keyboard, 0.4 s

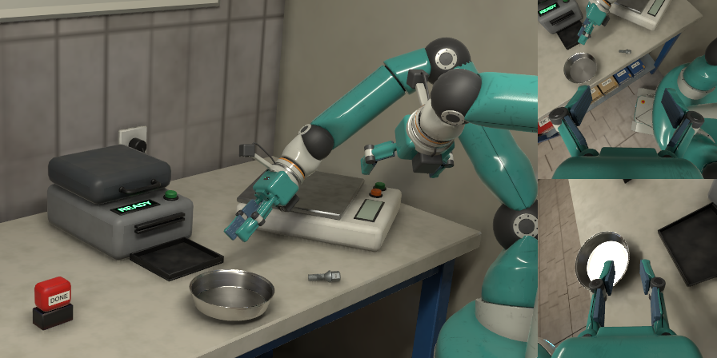R -9 636 1526, -57 62 -54, -45 32 84, 37. L 229 421 1296, -16 68 72, 98 4 18, 96. Camera 1621, 2 33 94, 100 -7 0

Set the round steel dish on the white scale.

R> a11 f13 s12
